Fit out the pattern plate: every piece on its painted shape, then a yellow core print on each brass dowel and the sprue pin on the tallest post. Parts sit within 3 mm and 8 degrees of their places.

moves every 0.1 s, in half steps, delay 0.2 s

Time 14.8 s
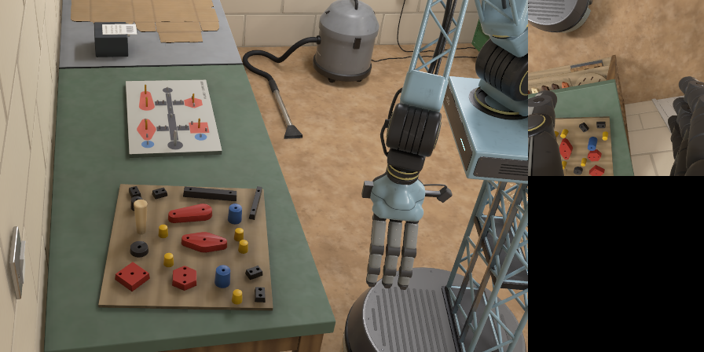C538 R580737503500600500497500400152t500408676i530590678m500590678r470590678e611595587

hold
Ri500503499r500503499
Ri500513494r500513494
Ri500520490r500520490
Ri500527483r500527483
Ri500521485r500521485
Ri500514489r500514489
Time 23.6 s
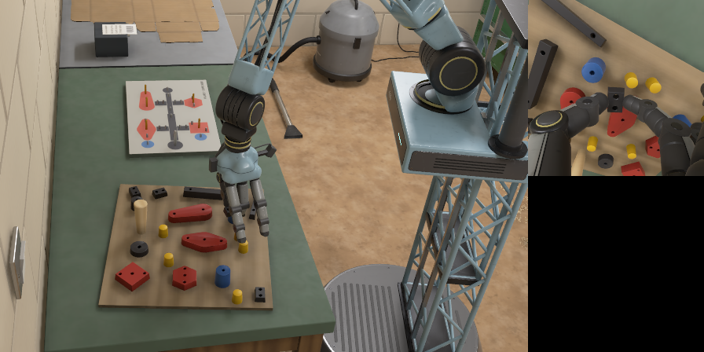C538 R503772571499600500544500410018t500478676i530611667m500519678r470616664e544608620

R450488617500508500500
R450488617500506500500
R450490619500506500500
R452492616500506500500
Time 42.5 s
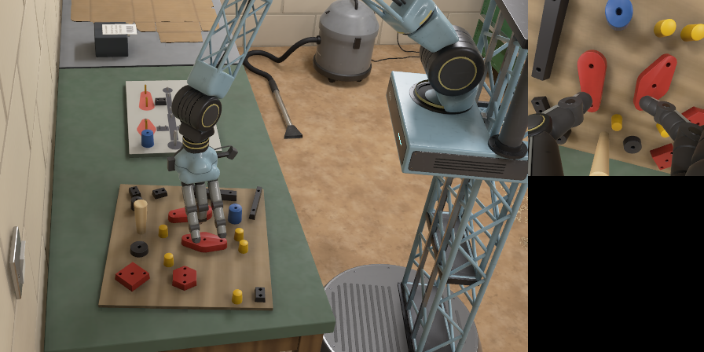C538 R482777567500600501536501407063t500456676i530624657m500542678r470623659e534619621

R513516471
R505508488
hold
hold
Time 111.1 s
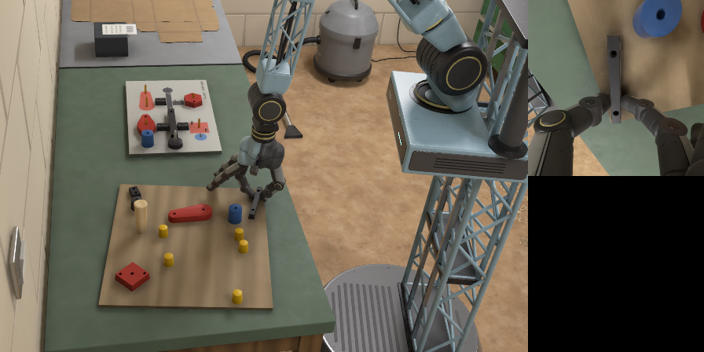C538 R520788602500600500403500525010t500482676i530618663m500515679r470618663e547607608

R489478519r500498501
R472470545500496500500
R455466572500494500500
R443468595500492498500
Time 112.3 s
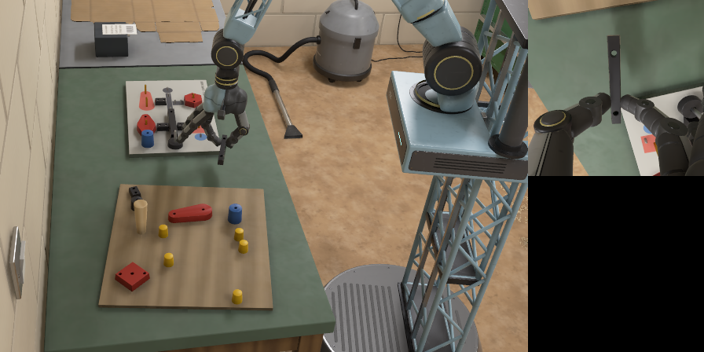C538 R494776645501600500401501512010t500482676i530614666m500515678r470613666e547605643

R429494612500490502500
R431496613502490500500
R431496613502490500500
R431500611500490502500
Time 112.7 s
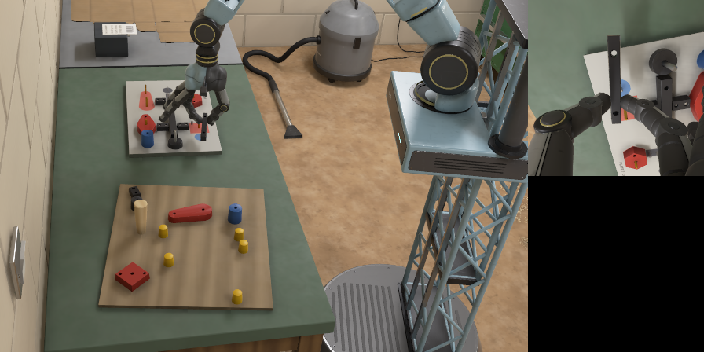C538 R479774669500600500400500504010t500482676i530614666m500515678r470613666e545611658

R431502611500490502500
R431506611500490502500
R433510607502490502500
R441516597502492502500
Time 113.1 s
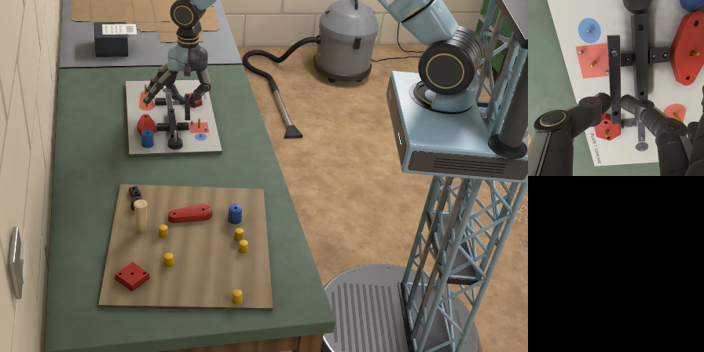C538 R465774692501600500400501497010t500482676i530614666m500515678r470613666e541621672

R452520578500494502500
R468522550500496502500
R483522527
R494512508
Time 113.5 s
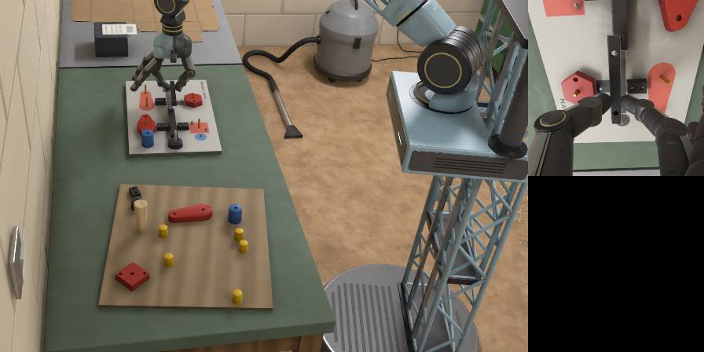C538 R452777713501600500400501491010t500482676i530614666m500515678r470613666e537635683

hold
hold
R500500498
hold
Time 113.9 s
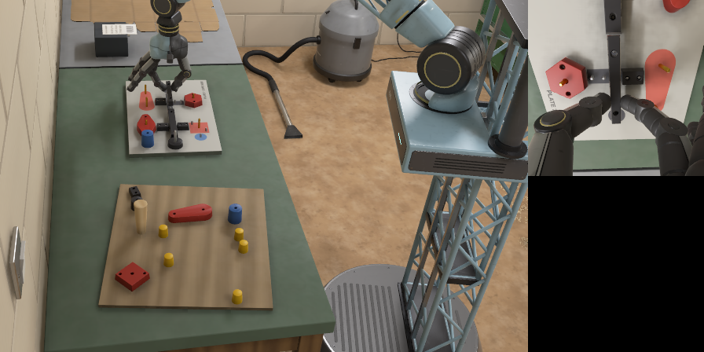C538 R450780717500600500400500490010t500482676i530614666m500515678r470613666e535639685

hold
R500504500
R500510500498498498500
R500516500
R500518500500500498500
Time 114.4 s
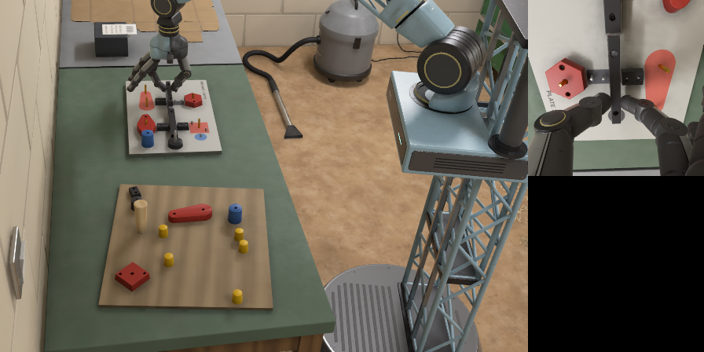C538 R450780716500600500400500490010t500482676i530614666m500515678r470613666e535639685

R500516498
R500512498
R500508502
R500508502
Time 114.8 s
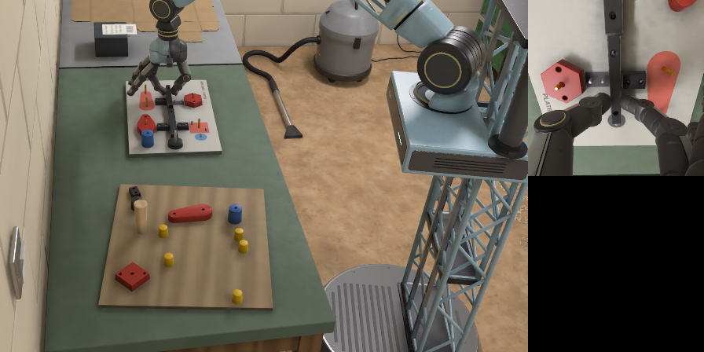C538 R450784716501600499401501490010t500482676i530614666m500515678r470613666e534642685

R500508500
R500510498
R500508500
R500508500
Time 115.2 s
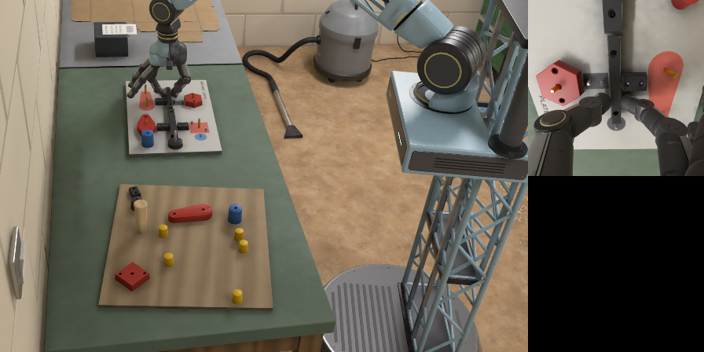C538 R450786716501600500401501490010t500482676i530614666m500515678r470613666e533643685

hold
hold
hold
Rt500503499m500496499
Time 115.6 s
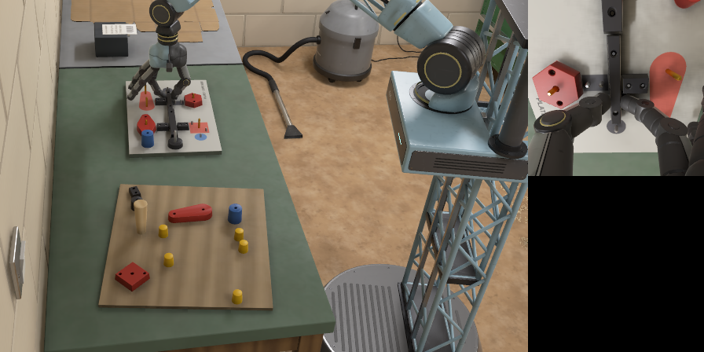C538 R450787716501600500401501490010t500482676i530614666m500515678r470613666e533644686

Rt500501500m500499500
Rt500499500m500501500
hold
Rt500499500m500501500
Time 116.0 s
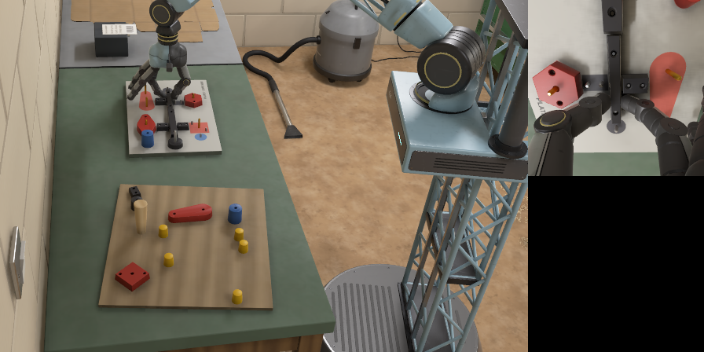C538 R450787716501600500401501490011t500482676i530614666m500516679r470613666e533644686

Rt500499500m500501500
Rt500496500m500504500
Rt500495500m500505500
Rm500503500
Rt500498500
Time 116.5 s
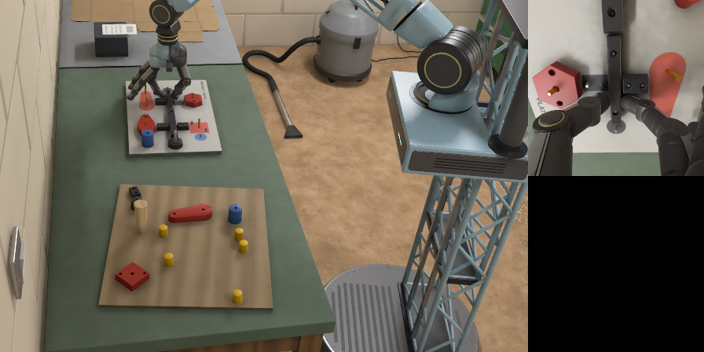C538 R450787716501600500401501490014t500480676i530614666m500517678r470613666e533644686

R500498500
R500486496
R499472488t500501500i500503498m500501500r500503498
R498458460500496500500i500507495r500507495
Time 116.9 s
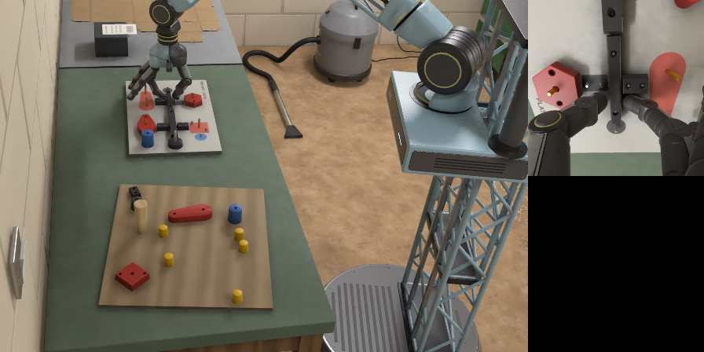C538 R450787716501600500401501490020t500476676i530614666m500520678r470613666e533644686

R497450430500494500500t500500499i500508493m500502500r500509493
R491454398500492500500t500496500i500506494m500505500r500507494
R490464380500490500500t500494500i500505496m500506500r500505496
R490478370500488500500i500503497
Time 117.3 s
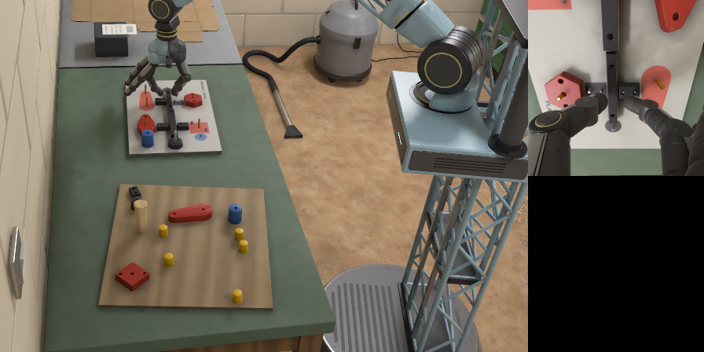C538 R449780709501600500401501487021t500477676i530619662m500521678r470619662e534637681

R490486368500488498500i500503497r500502499
R489492366500488498500i500505496
R489498366500490500500i500507494
R491500366500490500500r500501499
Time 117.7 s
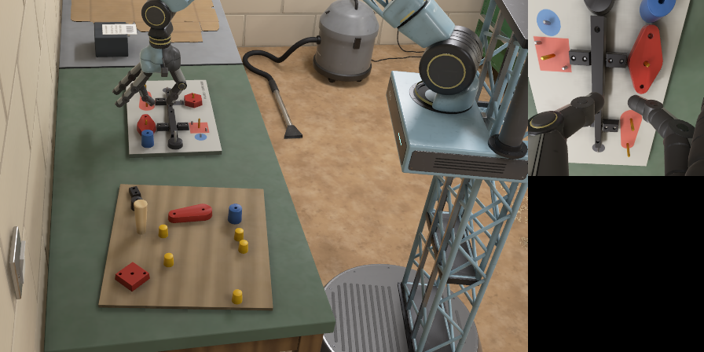C538 R447774683501600500402501480032t500472676i530618663m500527678r470625657e533629667

R490502368498488500500
R489506366498488500500e487502443
R490508368500488500500e485506441
R489510366500488500500
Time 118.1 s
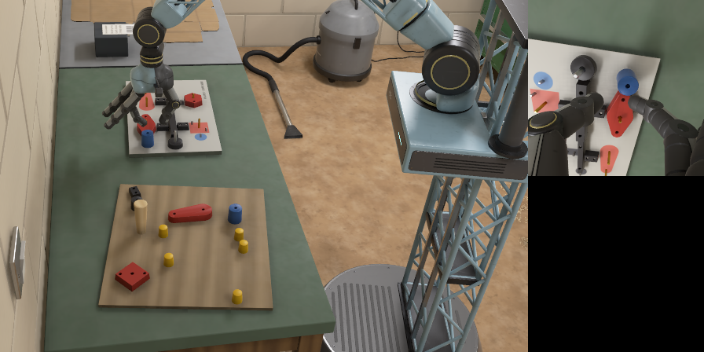C538 R445774655501600500404501472032t500471676i530624657m500527678r470623658e530627653

R490512368500490500500
R490516368500490500500
R490516372498488500500
R493518388498490500500
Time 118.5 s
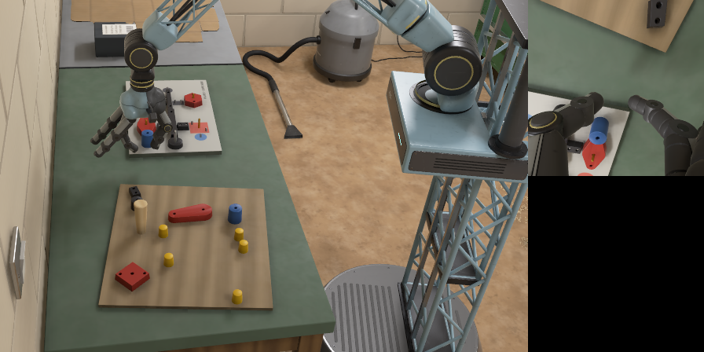C538 R443776627501600500407501464032t500471676i530625657m500527678r470623658e527629639

R494520412500492502500
R495516440
R498514464
R499508486498498500500
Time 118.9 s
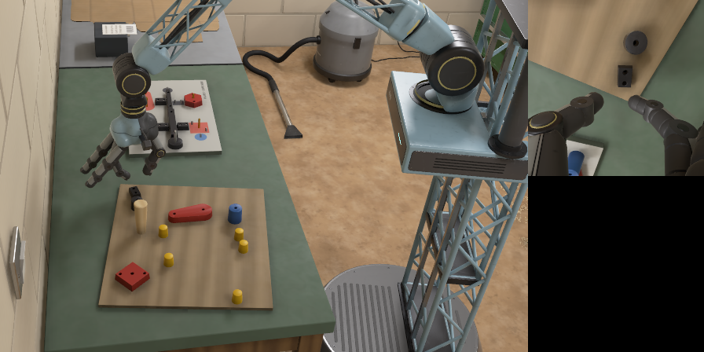C538 R441780604501600500409501458032t500471676i530625657m500527678r470623658e524634627

hold
hold
hold
R500510500500498500500
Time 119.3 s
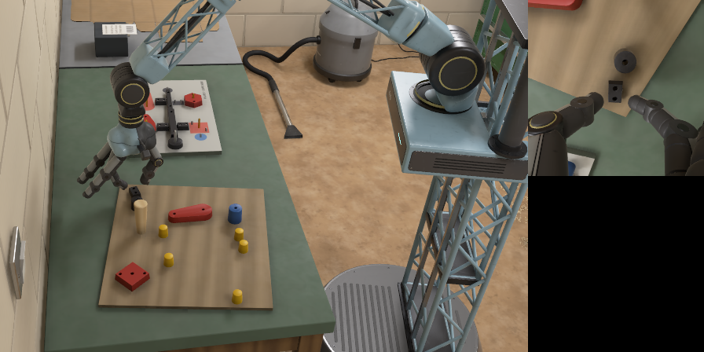C538 R440782599500600500410500456032t500471676i530625657m500527678r470623658e523635624

R502520500500496500500
R502530500
R500528500t500503500m500497500
R500522500t500503499m500496499r500501499
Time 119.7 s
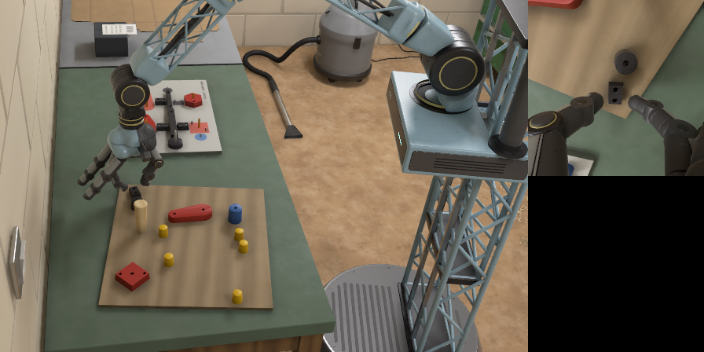C538 R440784599500600500411500455032t500471676i530625657m500527678r470623658e522637624

R500512500t500504499i500497503m500495499r500498501
Rt500501500i500500499m500499500r500501498
Rt500503499i500498501m500496499r500501499
Rt500501500i500502498m500499500r500506495
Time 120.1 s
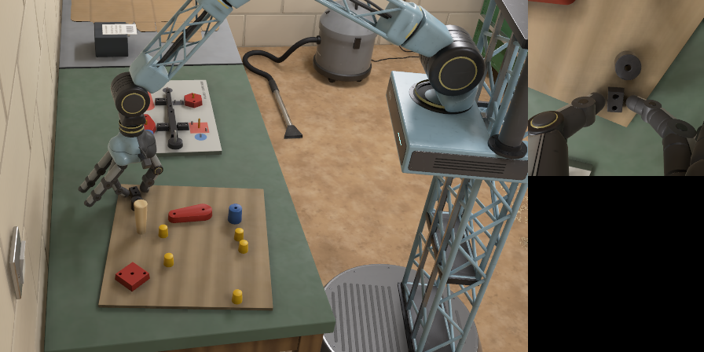C538 R441788599501600500411500454027t500474676i530624657m500523678r470622660e520640624

Rt500504500m500496500
Rm500496501
Rt500504500r500502498
Rt500499500m500499500
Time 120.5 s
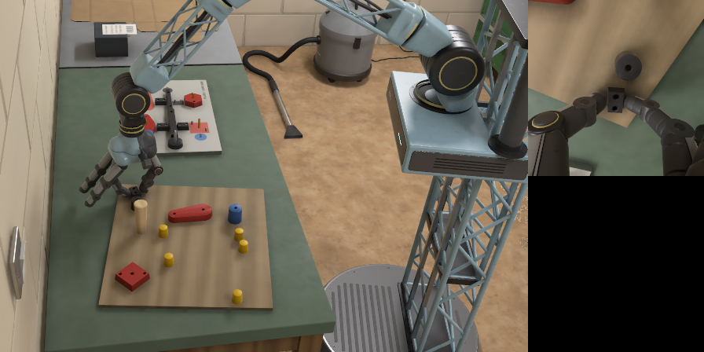C538 R441788599500600500411500454022t500476675i530624657m500521678r470623659e520639624

Rt500502499i500497503m500496498r500499501
Ri500493506r500498502
Rt500504499i500493506m500496498r500497503
Ri500494505m500496499r500496503
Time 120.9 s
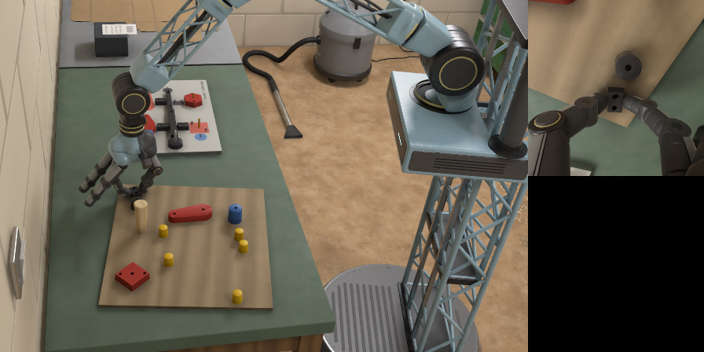C538 R441788599500600500411500455019t500477676i530624657m500519678r470622659e520639624

Ri500495504
Rr500497502
R500498502t500502500r500495503
R500488504
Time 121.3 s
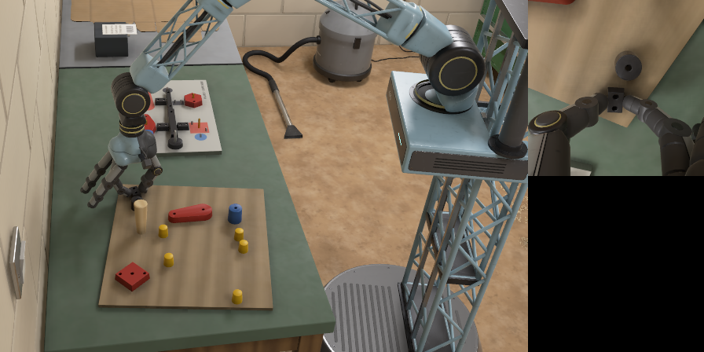C538 R441788599500600500411500455018t500478675i530617664m500519678r470618663e520639624

R502474510500504500500i500499501r500496503
R505458528500514500500
R509452552500524500500
R510456574500534500500t500503499i500502498
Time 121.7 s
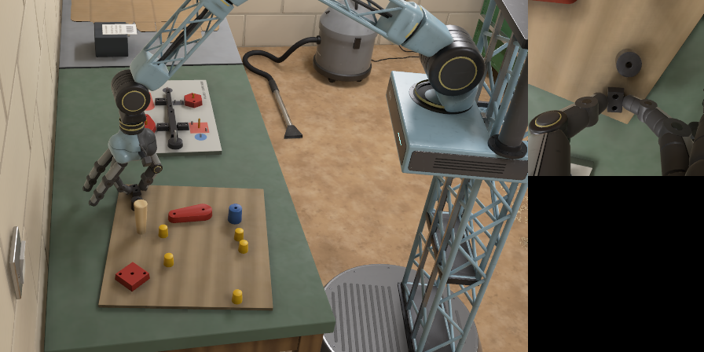C538 R441786600500600500411500455018t500477676i530615665m500519678r470613666e521638624

R512464588500540500500
R512472592500542498500
R515480593500544498500i500497502
R513484593500544500500
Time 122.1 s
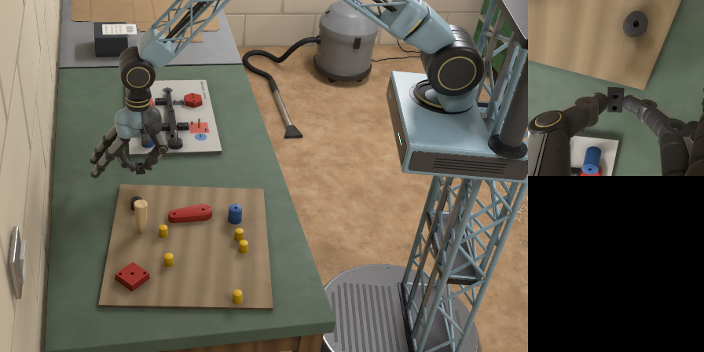C538 R443777613500600500403500477018t500477676i530615665m500519678r470612667e526629630

R515488593500544500500
R515490593500544500500
R515494595500544498500
R515496595502544498500
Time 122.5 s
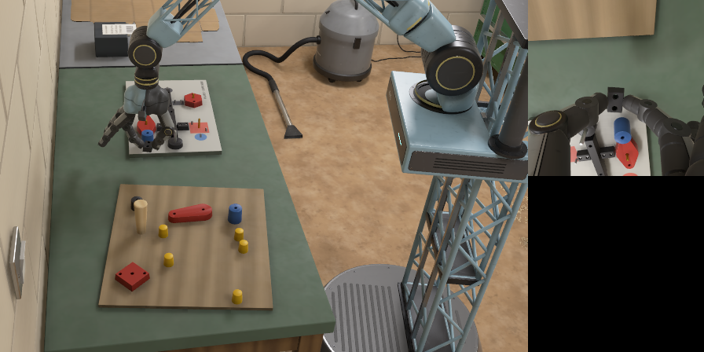C538 R446773633500600499400500508018t500478676i530613666m500519678r470612667e530625637

R515498595502544500500
R515498593500544500500
R515500593500544500500
R513502595502542500500
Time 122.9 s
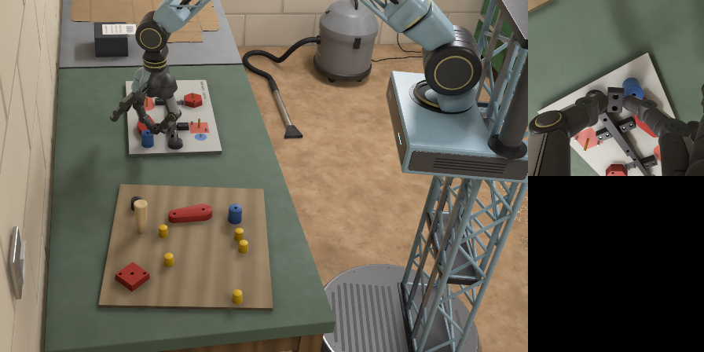C538 R449773653500600500408500540018t500478676i530613667m500519678r470612667e531623643

R512504592502542500500
R515504593500544500500
R515506595500544500500
R515508595500544500500
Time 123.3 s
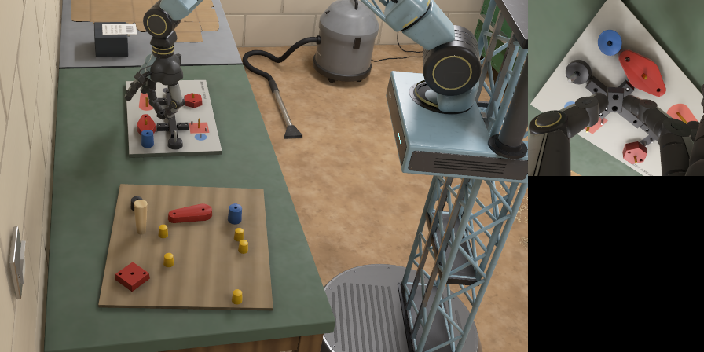C538 R452773672500600500425500567018t500478676i530613667m500519678r470612667e532624649

R513510593502544500500
R512514592502544500500
R512516592502542502500
R514518579500536502500
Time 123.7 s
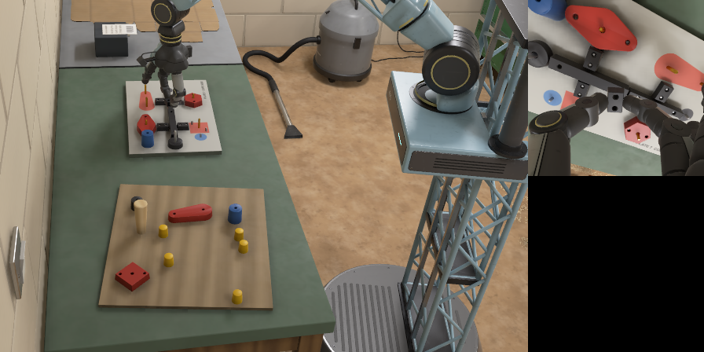C538 R455775692500600499451501587018t500478676i530613667m500519678r470612667e531627656

R511518566500530500500
R506520542500520500500
R503518522502510500500
R500510510502504500500
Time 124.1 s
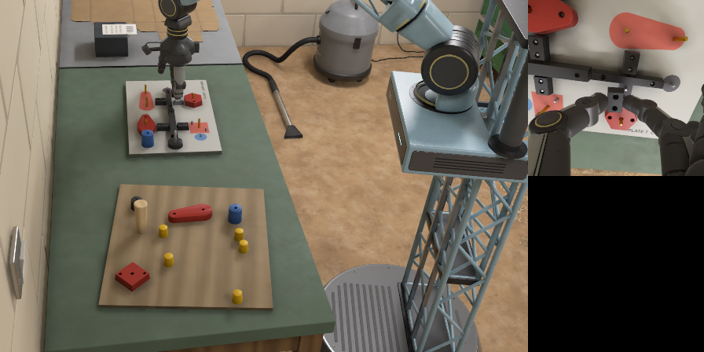C538 R457778709500600499476500597018t500478676i530613667m500519678r470612667e530632663

hold
R500500500
hold
hold
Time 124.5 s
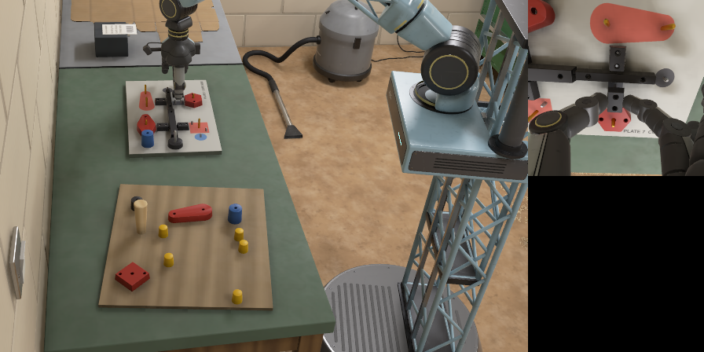C538 R457781712500600500481500598018t500478676i530613667m500519678r470612667e529634664

hold
R500504500498500500500
R502510500
R502514500498500502500
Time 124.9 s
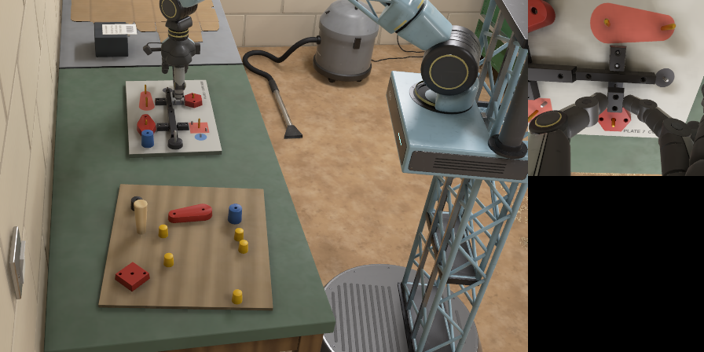C538 R458781712500600500481500598018t500478676i530613667m500519678r470612667e529634664

R500514498
R500512500
R500510500
R500508500
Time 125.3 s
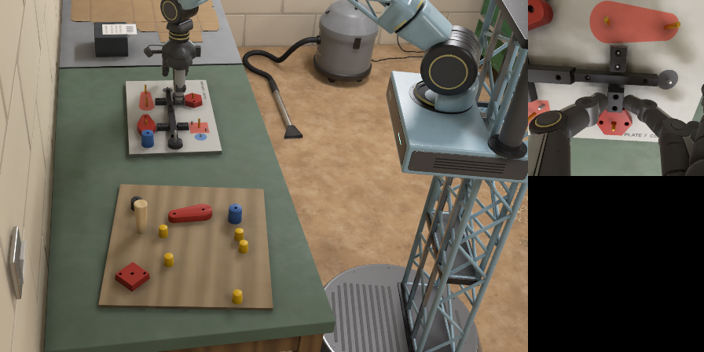C538 R458783712499600499481501598018t500478676i530613667m500519678r470612667e529635666

R500508500
R500510500
R500510500
R500510500
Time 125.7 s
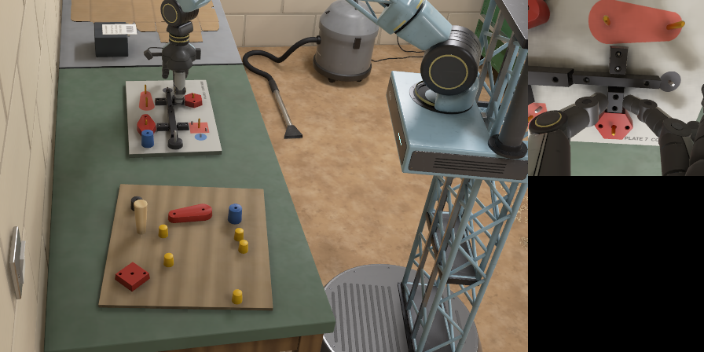C538 R458785712499600499481501598018t500478676i530613667m500519678r470612667e528637666

R500508500
hold
hold
hold
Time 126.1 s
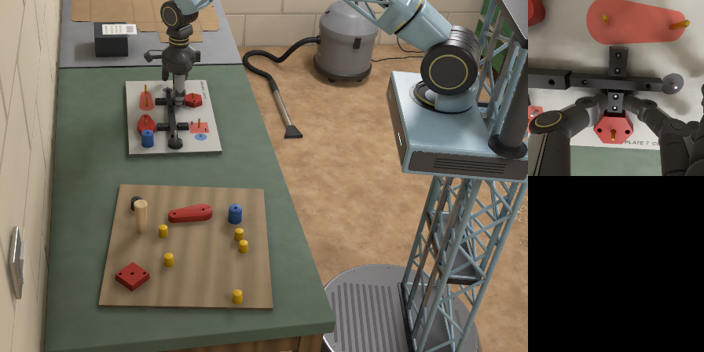C538 R458787712499600499481501598018t500478676i530613667m500519678r470612667e528638666

Rt500502499m500497499
Rt500501500m500499500
Rt500499500m500501500
hold
Rt500499500m500501500
Rt500498500m500501500
Rt500496500m500504500
Rt500497500
Rm500503500
Rm500501500
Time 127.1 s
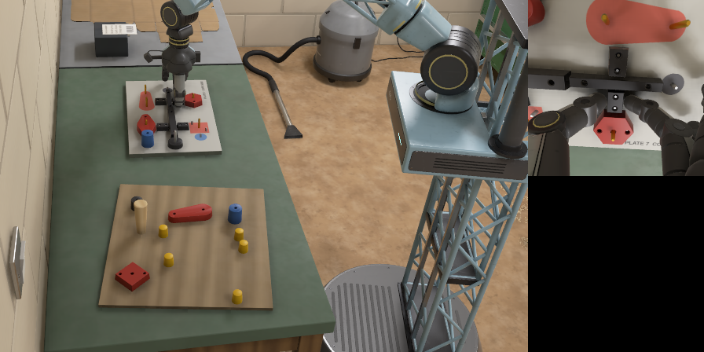C538 R458787712499600499481501598024t500474676i530613667m500522678r470612667e528638667

R500498498
R500486494
R499474486i500504497m500501500r500504497
R498458462500496500500i500508494r500508494
R497450432500492500500t500499500i500509493m500502500r500510492
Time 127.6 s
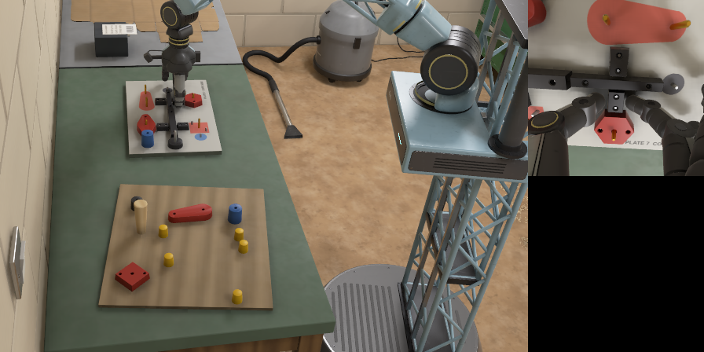C538 R458786711499600499481501598027t500473676i530613667m500523678r470612667e528637666

R495448402500488498500t500496500i500507494m500505500r500508493e517448447
R494454382500486498500t500492500i500505496m500508500r500505495
R494462376500486498500t500490500m500511500r500503497
R494468372500486500500t500488500m500511500
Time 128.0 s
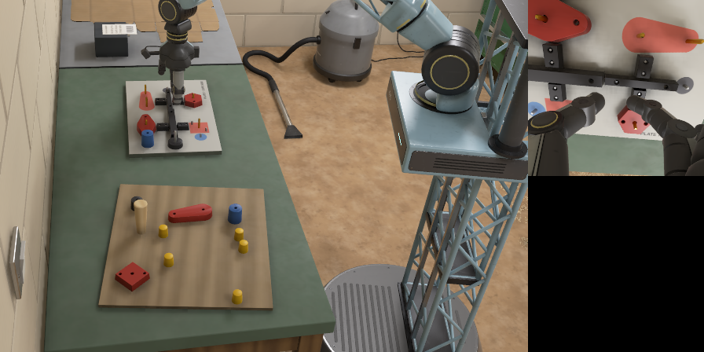C538 R457777698499600499476501597030t500472676i530621660m500525678r470621660e531628658

R494472370500484500500t500488500m500512500r500501500
R494474372500484498500m500508500r500501500
R494478372500484498500
R492480370498486500500i500500499
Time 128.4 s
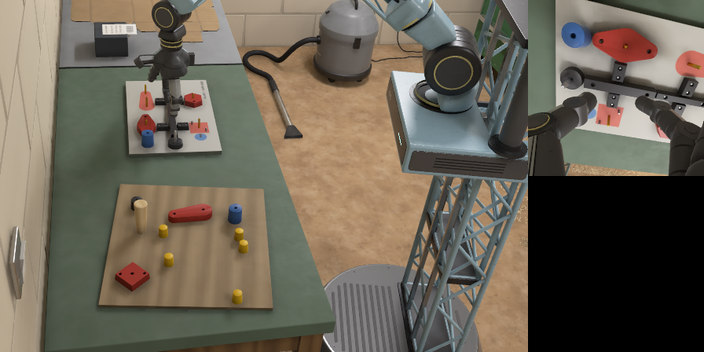C538 R456770672499600499466500594055t500460676i530624657m500538678r470624657e534620643

R494484370498486500500
R494486370500486500500i500501498
R494488370500484500500i500503497
R494488370500484500500i500503497
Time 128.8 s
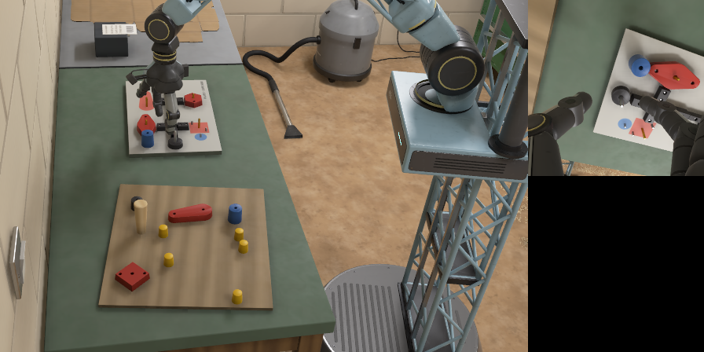C538 R454766645500600499456501590064t500455676i530621660m500543678r470625657e536616629

R494490370500484498500
R494494368500486498500i500503497
R492496368498486500500i500503497
R494496370498484500500i500506495
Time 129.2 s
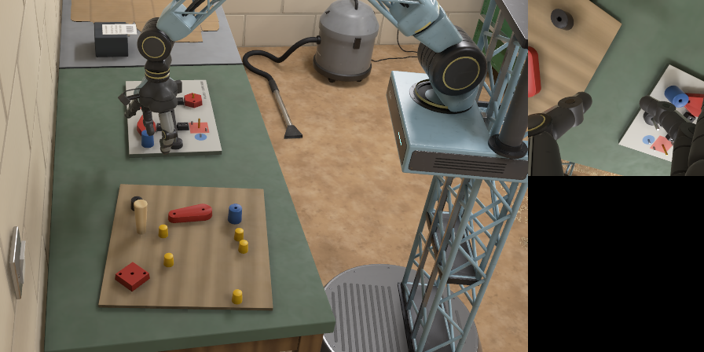C538 R453763618500600500446500584064t500455676i530619662m500543678r470625657e537615616

R494496372500484500500
R494502370500484500500i500507493
R494504368500484500500i500503497
R494506370498486500500i500502498
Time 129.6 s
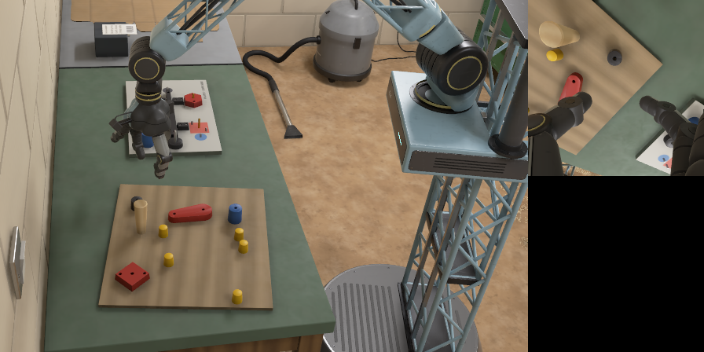C538 R451762591500600500437501578064t500455676i530622660m500543678r470625657e538618603

R494508370498486502500
R494512370500484502500i500505496
R494518370500484500500
R494524372500486500500i500502498
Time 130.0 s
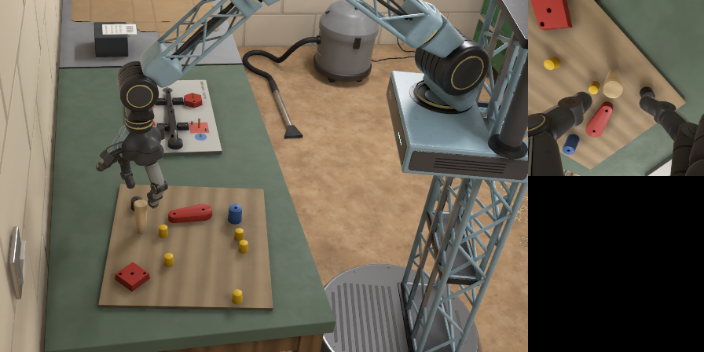C538 R450764563500600499429501571064t500455676i530622660m500543678r470625657e538624590

R492534376498486500500
R494542382498486502500
R497552406498490502500
R499556434498492502500
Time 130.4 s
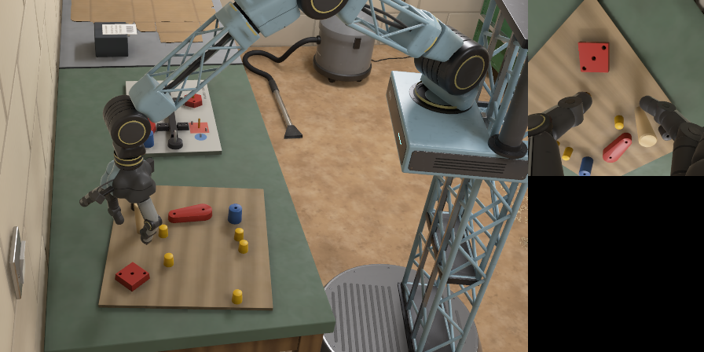C538 R448768536501600500422501562064t500455676i530625656m500543678r470625657e536636576

R496548468
R498536490
R500518500
R502504502500500500500
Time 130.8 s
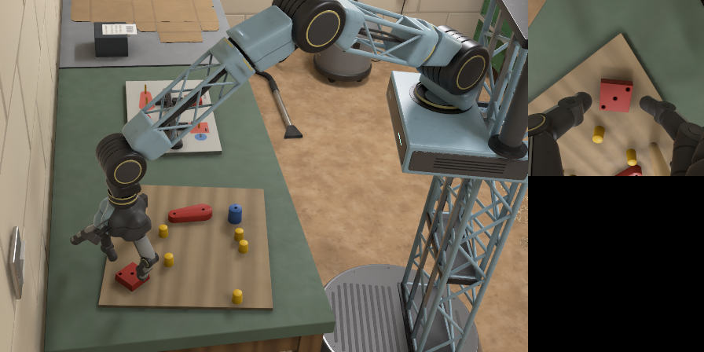C538 R448779521500600500418500557064t500455676i530625656m500543678r470625657e533648568

R500498502
hold
hold
hold
